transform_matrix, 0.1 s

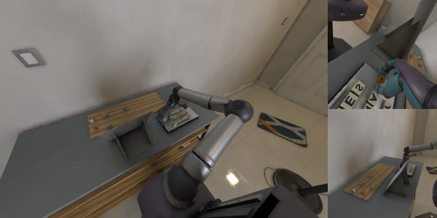R 434 -153 791, 1 0 -100, -9 100 0, 33, tips 15 24 124, 24 74 125, 6 72 125, -9 40 66, -22 39 59. Base. Head -31 44. Camera 12 110 1410, 61 -36 -70, -51 -86 0
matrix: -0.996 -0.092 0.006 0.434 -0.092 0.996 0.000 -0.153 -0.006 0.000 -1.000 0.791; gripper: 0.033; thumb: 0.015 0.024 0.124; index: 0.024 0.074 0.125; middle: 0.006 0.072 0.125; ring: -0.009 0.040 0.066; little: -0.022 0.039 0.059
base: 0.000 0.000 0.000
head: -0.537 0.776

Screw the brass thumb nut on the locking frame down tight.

matrix: -0.806 -0.591 -0.002 0.435 -0.591 0.806 0.001 -0.152 0.001 0.002 -1.000 0.791; gripper: 0.035; thumb: 0.015 0.022 0.124; index: 0.023 0.072 0.125; middle: 0.006 0.073 0.125; ring: -0.010 0.040 0.066; little: -0.021 0.039 0.060
